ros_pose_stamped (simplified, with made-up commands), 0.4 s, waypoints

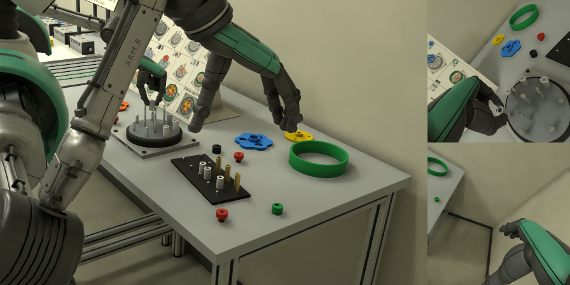R 342 -415 1214, 0 0 -100, 100 0 0, 96, tips 15 -12 123, 21 106 124, 4 106 125, -13 107 122, -28 104 102. L 416 376 945, 0 -1 -100, -100 6 0, 4, tips 16 -33 124, 16 -58 126, 6 -45 63, -10 -42 56, -22 -42 51. Base. Camera 88 -1000 1469, 32 85 -41, 94 -32 7
right_pose: {position: {x: 0.3424, y: -0.4150, z: 1.2135}, orientation: {x: -0.707, y: -0.707, z: 0.000, w: 0.000}}
right_gripper: {position: 0.0960}
right_thumb: {thumb_x: 0.0149, thumb_y: -0.0120, thumb_z: 0.1231}
right_index: {index_x: 0.0211, index_y: 0.1056, index_z: 0.1242}
right_middle: {middle_x: 0.0039, middle_y: 0.1063, middle_z: 0.1253}
right_ring: {ring_x: -0.0125, ring_y: 0.1067, ring_z: 0.1216}
right_little: {little_x: -0.0282, little_y: 0.1043, little_z: 0.1022}
left_pose: {position: {x: 0.4162, y: 0.3761, z: 0.9449}, orientation: {x: 0.684, y: -0.729, z: 0.004, w: 0.003}}
left_gripper: {position: 0.0039}
left_thumb: {thumb_x: 0.0157, thumb_y: -0.0328, thumb_z: 0.1239}
left_index: {index_x: 0.0162, index_y: -0.0583, index_z: 0.1257}
left_middle: {middle_x: 0.0065, middle_y: -0.0452, middle_z: 0.0628}
left_ring: {ring_x: -0.0101, ring_y: -0.0421, ring_z: 0.0562}
left_little: {little_x: -0.0218, little_y: -0.0416, little_z: 0.0513}
base: {forward: 0.0000, left: 0.0000, turn_left: 0.000}

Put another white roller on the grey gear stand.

right_pose: {position: {x: 0.3425, y: -0.4151, z: 1.2134}, orientation: {x: -0.707, y: -0.707, z: 0.000, w: 0.000}}
left_pose: {position: {x: 0.4202, y: 0.3802, z: 0.9363}, orientation: {x: 0.684, y: -0.729, z: 0.005, w: -0.012}}
left_gripper: {position: 0.0000}
left_thumb: {thumb_x: 0.0169, thumb_y: -0.0430, thumb_z: 0.1208}
left_index: {index_x: 0.0178, index_y: -0.0472, index_z: 0.1221}
left_middle: {middle_x: 0.0064, middle_y: -0.0452, middle_z: 0.0626}
left_ring: {ring_x: -0.0106, ring_y: -0.0416, ring_z: 0.0566}
left_little: {little_x: -0.0211, little_y: -0.0409, little_z: 0.0521}
base: {forward: 0.0001, left: -0.0002, turn_left: 0.000}
